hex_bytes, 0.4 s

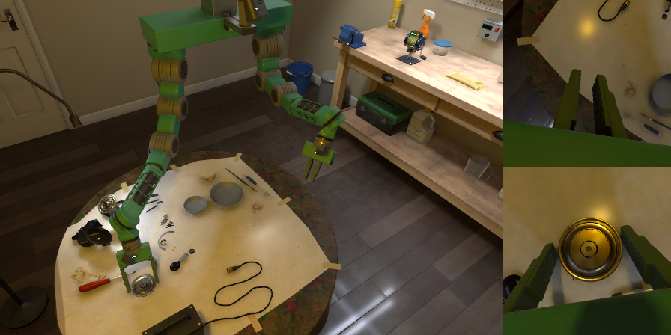R -380 1118 626, 23 80 -56, -93 0 -38, 87. L 212 880 907, -33 80 -50, -84 0 54, 18. Base. Camera 1133, 0 67 75, 100 0 0

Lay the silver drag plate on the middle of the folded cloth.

8327FD7CA800800800400800800800800800800D47800800800
